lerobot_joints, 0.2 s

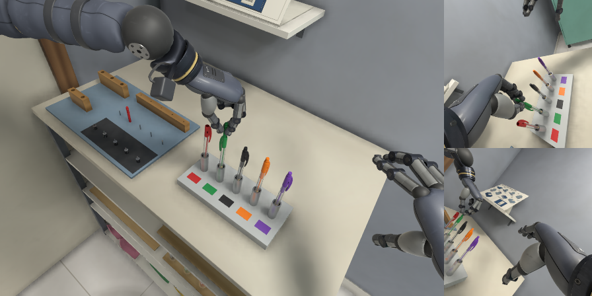R joints 26 77 -48 110 20 14 49, 537 -258 240, 55 48 -68, 51 45 73, 96, tips 15 -12 123, 21 106 124, 4 106 125, -13 107 122, -28 104 102. L joints 71 37 -80 108 53 -54 29, 545 33 197, 12 -5 -99, -69 71 -12, 0, tips 15 -39 124, 24 -53 125, 6 -53 125, -10 -40 65, -22 -39 58. Torso joints 817. Base. Camera 214 -182 553, 58 38 -72, 61 -79 8
{"right_j1.pos": 26.2, "right_j2.pos": 77.4, "right_j3.pos": -47.9, "right_j4.pos": 110.0, "right_j5.pos": 20.4, "right_j6.pos": 14.4, "right_j7.pos": 48.9, "right_grip.pos": 100, "right_thumb_x.pos": 15.0, "right_thumb_y.pos": -12.1, "right_thumb_z.pos": 123.1, "right_index_x.pos": 21.1, "right_index_y.pos": 105.7, "right_index_z.pos": 124.2, "right_middle_x.pos": 4.0, "right_middle_y.pos": 106.4, "right_middle_z.pos": 125.3, "right_ring_x.pos": -12.5, "right_ring_y.pos": 106.7, "right_ring_z.pos": 121.6, "right_little_x.pos": -28.2, "right_little_y.pos": 104.4, "right_little_z.pos": 102.2, "left_j1.pos": 70.7, "left_j2.pos": 37.4, "left_j3.pos": -80.1, "left_j4.pos": 107.8, "left_j5.pos": 52.7, "left_j6.pos": -53.8, "left_j7.pos": 29.0, "left_grip.pos": 0, "left_thumb_x.pos": 15.4, "left_thumb_y.pos": -38.9, "left_thumb_z.pos": 123.9, "left_index_x.pos": 23.8, "left_index_y.pos": -53.0, "left_index_z.pos": 125.2, "left_middle_x.pos": 6.0, "left_middle_y.pos": -52.5, "left_middle_z.pos": 124.9, "left_ring_x.pos": -9.7, "left_ring_y.pos": -40.0, "left_ring_z.pos": 64.8, "left_little_x.pos": -21.6, "left_little_y.pos": -39.2, "left_little_z.pos": 58.3, "t1.pos": 816.7, "forward.pos": 0.0, "left.pos": 0.0, "turn_left.pos": 0.0}

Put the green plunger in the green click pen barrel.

{"right_j1.pos": 26.1, "right_j2.pos": 77.5, "right_j3.pos": -47.8, "right_j4.pos": 110.1, "right_j5.pos": 20.5, "right_j6.pos": 14.3, "right_j7.pos": 48.8, "right_grip.pos": 100, "right_thumb_x.pos": 14.9, "right_thumb_y.pos": -12.0, "right_thumb_z.pos": 123.1, "right_index_x.pos": 21.1, "right_index_y.pos": 105.6, "right_index_z.pos": 124.3, "right_middle_x.pos": 3.9, "right_middle_y.pos": 106.3, "right_middle_z.pos": 125.3, "right_ring_x.pos": -12.6, "right_ring_y.pos": 106.7, "right_ring_z.pos": 121.6, "right_little_x.pos": -28.2, "right_little_y.pos": 104.3, "right_little_z.pos": 102.2, "left_j1.pos": 69.9, "left_j2.pos": 38.3, "left_j3.pos": -79.7, "left_j4.pos": 108.9, "left_j5.pos": 51.1, "left_j6.pos": -52.7, "left_j7.pos": 29.8, "left_grip.pos": 0, "left_thumb_x.pos": 15.5, "left_thumb_y.pos": -39.8, "left_thumb_z.pos": 123.6, "left_index_x.pos": 23.5, "left_index_y.pos": -52.2, "left_index_z.pos": 124.9, "left_middle_x.pos": 6.0, "left_middle_y.pos": -52.7, "left_middle_z.pos": 125.6, "left_ring_x.pos": -9.8, "left_ring_y.pos": -40.1, "left_ring_z.pos": 65.5, "left_little_x.pos": -21.6, "left_little_y.pos": -39.2, "left_little_z.pos": 58.9, "t1.pos": 816.6, "forward.pos": 0.1, "left.pos": 0.0, "turn_left.pos": 0.0}
